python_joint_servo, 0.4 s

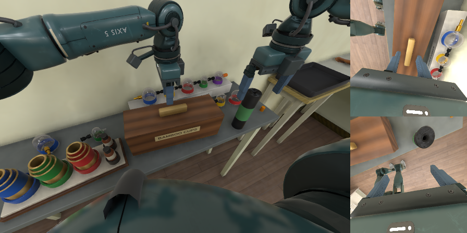R joints -15 113 27 120 -65 88 -141, 348 -339 252, 0 0 -100, -2 -100 0, 110. L joints 102 -3 -91 72 -78 93 -17, 448 -91 212, 0 1 -100, 100 -2 0, 42. Torso joints 416. Base. Camera 106 -21 493, 65 -18 -74, -26 -96 0
right.servo_j([-0.264, 1.975, 0.479, 2.095, -1.137, 1.535, -2.453])
right.gripper.move(0.110)
left.servo_j([1.781, -0.057, -1.589, 1.248, -1.361, 1.617, -0.288])
left.gripper.move(0.042)
torso.move(0.416)
base.move(0.000, 0.000, 0.000)

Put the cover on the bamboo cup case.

right.servo_j([-0.264, 1.974, 0.479, 2.094, -1.137, 1.535, -2.454])
left.servo_j([1.727, -0.122, -1.629, 1.177, -1.400, 1.562, -0.257])
